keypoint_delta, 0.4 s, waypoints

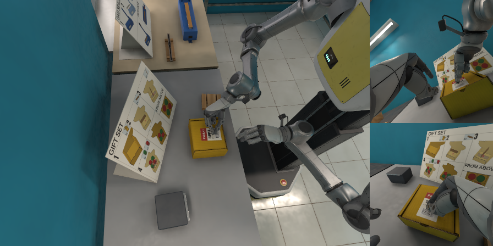R 168 841 396, 7 79 -61, -99 0 -11, 0, tips 18 45 133, 18 55 135, 7 48 69, -11 47 61. L 269 789 345, -79 61 -7, 60 79 14, 16, tips 15 -28 134, 16 -73 135, 7 -47 80, -11 -44 71. Base. Camera 1734, 4 89 46, 100 -5 0

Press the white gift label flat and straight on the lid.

R499510500500500500500500500t503530486i506470484m500500499r500500499 L498501500498497499503505500t500500500i500500500m500500500r500500500 B500500500
